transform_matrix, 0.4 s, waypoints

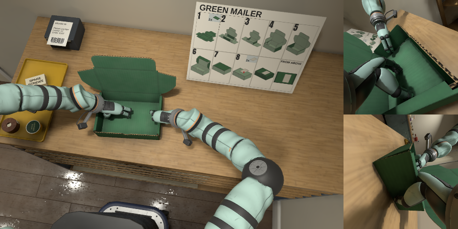R 546 -111 19, 45 16 -88, -6 99 15, 5, tips 10 29 103, 17 46 103, 3 47 103. L 518 44 15, 1 0 -100, -27 96 0, 57, tips 12 -5 105, 18 -75 105, 3 -74 105. Base. Camera 214 -200 950, 34 5 -94, 14 -99 0
right matrix: -0.893 -0.060 0.447 0.546 0.014 0.987 0.160 -0.111 -0.451 0.149 -0.880 0.019; gripper: 0.005; thumb: 0.010 0.029 0.103; index: 0.017 0.046 0.103; middle: 0.003 0.047 0.103
left matrix: -0.963 -0.271 0.009 0.518 -0.271 0.963 0.003 0.044 -0.010 0.001 -1.000 0.015; gripper: 0.057; thumb: 0.012 -0.005 0.105; index: 0.018 -0.075 0.105; middle: 0.003 -0.074 0.105
base: 0.000 0.000 0.000

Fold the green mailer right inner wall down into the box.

right matrix: -0.888 -0.075 0.454 0.548 0.007 0.984 0.178 -0.111 -0.460 0.161 -0.873 0.005; gripper: 0.000; thumb: 0.014 0.038 0.101; index: 0.017 0.045 0.103; middle: 0.004 0.048 0.104
left matrix: -0.964 -0.267 0.004 0.518 -0.267 0.964 -0.002 0.045 -0.004 -0.003 -1.000 0.005; gripper: 0.058; thumb: 0.012 -0.004 0.105; middle: 0.003 -0.076 0.105
